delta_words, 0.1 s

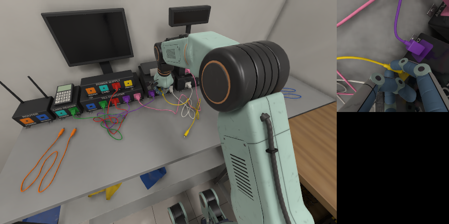R -31 450 564, -9 97 24, -33 -25 91, 16, tips 0 28 103, 10 -2 143, -9 -3 142. Base. Head -21 47. Camera 490, 0 73 68, 100 0 0

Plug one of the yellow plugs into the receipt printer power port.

R left 1 up 1 away 4 tipaway 0 open 7t500500500i475498485m523498485
